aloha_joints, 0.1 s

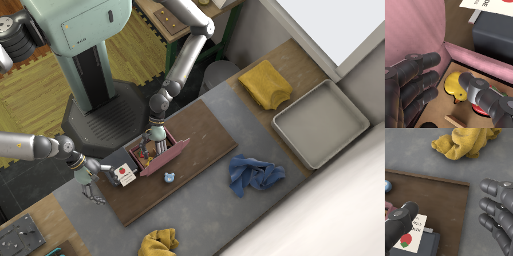R joints 107 68 -138 130 -14 -39 -162, 559 -248 212, 69 19 -70, 26 -96 0, 70, tips 0 -44 145, 23 43 147, 0 43 146, -23 43 147. L joints 28 36 -71 108 -7 -37 113, 520 -36 76, 55 -56 -63, -83 -45 -33, 21, tips 0 20 145, 23 -18 146, 0 -19 147, -23 -19 147. Torso joints 817. Base. Camera 837 -249 1484, -21 29 -93, 60 79 11
[0.490, 0.620, -1.241, 1.881, -0.130, -0.647, 1.970, 0.17, 0.000, 0.020, 0.145, 0.023, -0.018, 0.146, 0.000, -0.019, 0.147, -0.023, -0.019, 0.147, 1.867, 1.184, -2.411, 2.267, -0.250, -0.687, -2.833, 0.55, 0.000, -0.044, 0.145, 0.023, 0.043, 0.147, 0.000, 0.043, 0.146, -0.023, 0.043, 0.147, 0.817, 0.000, 0.000, 0.000]

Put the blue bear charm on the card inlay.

[0.503, 0.640, -1.228, 1.927, -0.167, -0.675, 2.004, 0.17, 0.000, 0.020, 0.145, 0.023, -0.018, 0.147, 0.000, -0.019, 0.147, -0.023, -0.019, 0.147, 1.866, 1.182, -2.411, 2.266, -0.251, -0.686, -2.832, 0.56, 0.000, -0.045, 0.145, 0.023, 0.043, 0.147, 0.000, 0.043, 0.146, -0.023, 0.043, 0.147, 0.817, 0.000, 0.000, 0.000]
